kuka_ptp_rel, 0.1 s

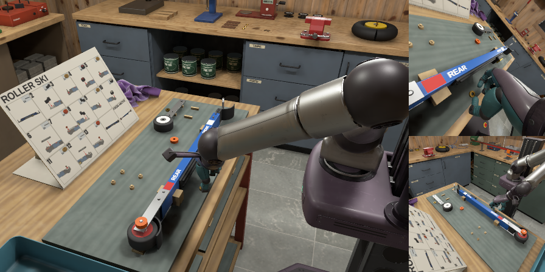R joints -84 51 -65 120 14 37 84, 417 97 35, 0 0 -100, 42 -91 0, 14, tips 17 27 106, 17 68 108, 6 43 74, -10 40 66, -22 39 60. Torso joints 680. Base. Camera 176 784 676, 27 -79 -55, -94 -33 1

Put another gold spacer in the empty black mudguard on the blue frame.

GRIP(14.3)
